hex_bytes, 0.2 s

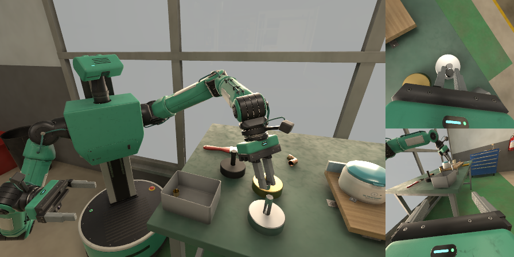R -335 420 423, 100 7 2, 2 2 -100, 110. L 195 353 408, 21 89 -41, -88 -1 -47, 21. Camera 483, -1 42 91, 100 2 0

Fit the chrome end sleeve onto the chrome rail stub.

80080080180080080000086E7FA886800800800FFE
